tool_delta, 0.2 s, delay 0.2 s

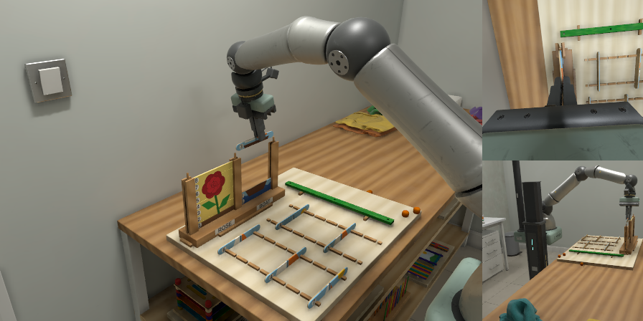R 44 366 1001, 19 96 20, 73 0 -69, 3. Base. Camera 593, -1 40 92, 100 2 0

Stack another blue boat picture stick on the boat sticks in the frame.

R485500551500500500497 B500500500
